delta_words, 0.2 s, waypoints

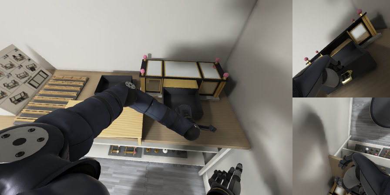R 309 496 133, 68 -3 74, 12 99 -7, 30, tips 15 24 124, 24 69 125, 6 69 125, -10 40 66, -21 39 59. L 210 616 458, 2 89 46, -6 47 -88, 0, tips 16 -38 124, 25 -54 125, 7 -54 125, -10 -43 56, -22 -42 50. Base. Head 34 46. Camera 671, 0 72 69, 100 0 0

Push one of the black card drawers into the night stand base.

R left 1 tipaway 0 open 1t500500500m500500500r500500500l500500500 L right 1 up 13 away 9 tipnear 3 tipleft 1 open 1t504473488i496514493m498519488r500500500l500500500 B500500500 E499500
